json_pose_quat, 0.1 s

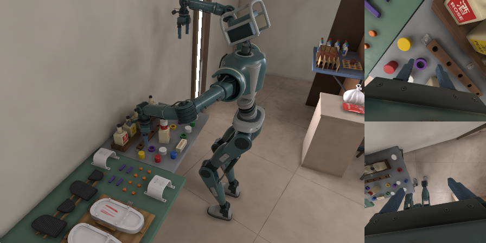R 505 -237 463, 0 0 -100, 0 -100 0, 110. L 417 451 71, 1 0 -100, 54 -84 0, 56. Base. Camera -225 1368 985, 34 -74 -58, -91 -42 1
{"right": {"position": [0.505, -0.237, 0.463], "rotation": [0.000, -1.000, 0.000, 0.000], "gripper": 0.110}, "left": {"position": [0.417, 0.451, 0.071], "rotation": [0.001, -0.959, -0.283, -0.004], "gripper": 0.056}, "base": [0.000, 0.000, 0.000]}

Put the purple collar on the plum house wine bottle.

{"left": {"position": [0.394, 0.447, 0.049], "rotation": [0.001, -0.963, -0.271, -0.004]}}
